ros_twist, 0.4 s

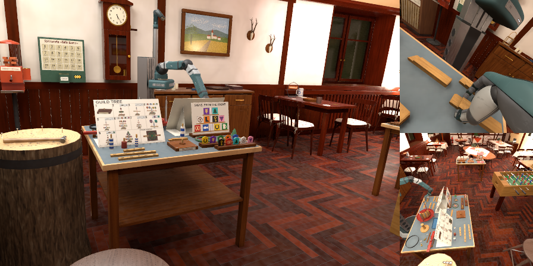R 408 -277 785, -15 -13 -98, -64 77 0, 17, tips 15 24 125, 16 68 126, 6 43 74. Base. Camera 790 -2731 1311, -12 96 -25, 99 14 5

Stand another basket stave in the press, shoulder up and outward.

twist: {linear: {x: 0.001, y: 0.002, z: 0.000}, angular: {x: 0.00, y: 0.00, z: 0.00}}
gripper: {position: 0.000}
thumb: {thumb_x: 0.000, thumb_y: 0.007, thumb_z: -0.001}
index: {index_x: 0.000, index_y: -0.011, index_z: 0.000}
middle: {middle_x: 0.000, middle_y: 0.000, middle_z: 0.000}
cmd_vel: {linear: {x: 0.000, y: 0.000}, angular: {z: 0.000}}
